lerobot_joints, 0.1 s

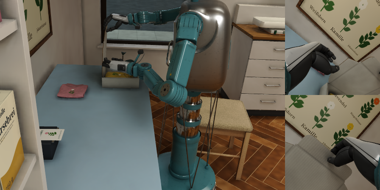R joints 71 40 -75 128 0 -71 75, 535 -72 315, 66 19 -73, 70 20 68, 2, tips 15 40 123, 21 57 125, 4 56 125. L joints 6 45 -45 129 -54 -45 172, 446 135 208, 65 -76 -4, -76 -65 0, 24, tips 15 -27 124, 21 -67 125, 4 -66 125. Torso joints 356. Base. Camera -11 1495 710, 18 -88 -44, -97 -22 5
{"right_j1.pos": 71.3, "right_j2.pos": 40.2, "right_j3.pos": -74.5, "right_j4.pos": 128.2, "right_j5.pos": 0.1, "right_j6.pos": -70.9, "right_j7.pos": 74.8, "right_grip.pos": 2, "right_thumb_x.pos": 15.1, "right_thumb_y.pos": 40.0, "right_thumb_z.pos": 123.1, "right_index_x.pos": 21.5, "right_index_y.pos": 56.9, "right_index_z.pos": 125.3, "right_middle_x.pos": 3.8, "right_middle_y.pos": 56.3, "right_middle_z.pos": 124.9, "left_j1.pos": 5.7, "left_j2.pos": 45.2, "left_j3.pos": -45.2, "left_j4.pos": 129.2, "left_j5.pos": -53.6, "left_j6.pos": -44.9, "left_j7.pos": 172.0, "left_grip.pos": 25, "left_thumb_x.pos": 14.9, "left_thumb_y.pos": -27.3, "left_thumb_z.pos": 124.1, "left_index_x.pos": 21.3, "left_index_y.pos": -66.5, "left_index_z.pos": 125.3, "left_middle_x.pos": 3.8, "left_middle_y.pos": -66.4, "left_middle_z.pos": 125.2, "t1.pos": 356.1, "forward.pos": 0.0, "left.pos": 0.0, "turn_left.pos": 0.0}

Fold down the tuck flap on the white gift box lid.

{"right_j1.pos": 65.8, "right_j2.pos": 41.5, "right_j3.pos": -76.0, "right_j4.pos": 129.4, "right_j5.pos": -14.4, "right_j6.pos": -68.2, "right_j7.pos": 79.6, "right_grip.pos": 0, "right_thumb_x.pos": 15.2, "right_thumb_y.pos": 43.4, "right_thumb_z.pos": 122.1, "right_index_x.pos": 21.1, "right_index_y.pos": 52.8, "right_index_z.pos": 124.0, "right_middle_x.pos": 3.9, "right_middle_y.pos": 54.4, "right_middle_z.pos": 124.1, "left_j1.pos": 5.8, "left_j2.pos": 45.2, "left_j3.pos": -45.2, "left_j4.pos": 129.2, "left_j5.pos": -53.6, "left_j6.pos": -44.9, "left_j7.pos": 172.0, "left_grip.pos": 25, "left_thumb_x.pos": 15.0, "left_thumb_y.pos": -27.1, "left_thumb_z.pos": 124.1, "left_index_x.pos": 21.2, "left_index_y.pos": -65.7, "left_index_z.pos": 125.2, "left_middle_x.pos": 3.8, "left_middle_y.pos": -65.7, "left_middle_z.pos": 125.2, "t1.pos": 355.9, "forward.pos": 0.0, "left.pos": 0.0, "turn_left.pos": 0.0}
